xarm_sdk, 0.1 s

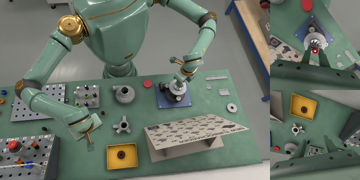R 460 -403 255, 0 0 -100, 0 -100 0, 58. L 481 113 187, -1 0 -100, -5 100 1, 26. Base. Camera 683 -344 1014, -33 25 -91, 58 81 1
right.set_servo_cartesian([459.8, -402.7, 255.3, 179.9, 0.0, -0.1])
right.set_gripper_position(447)
left.set_servo_cartesian([481.3, 113.2, 187.4, 179.7, -0.3, -176.9])
left.set_gripper_position(199)
base.move(0.0, 0.0, 0.0)

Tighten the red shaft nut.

right.set_servo_cartesian([459.9, -402.7, 255.7, 179.8, 0.1, -0.1])
left.set_servo_cartesian([481.3, 114.0, 187.9, 179.7, -0.3, -148.9])
base.move(0.1, 0.0, 0.0)
